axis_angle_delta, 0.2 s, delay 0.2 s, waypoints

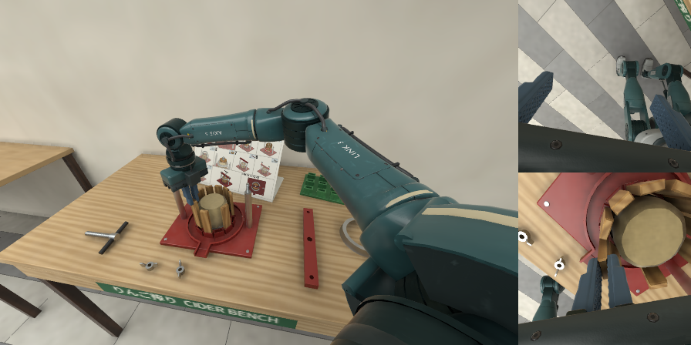R 562 -131 169, 0 0 -100, 27 -96 0, 9. L 363 327 391, -1 -1 -100, -15 -99 1, 110. Base. Head -35 34. Camera 102 -51 551, 68 -48 -56, -58 -82 0

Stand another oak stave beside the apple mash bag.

right position: 0.0 0.0 -0.6; rotation: 0.06 -0.95 0.32 0.1; gripper: 0.0
left position: 0.0 0.0 0.0; rotation: -0.34 -0.93 -0.13 0.1
base: 0.0 0.0 0.0
head: 0.2 0.0
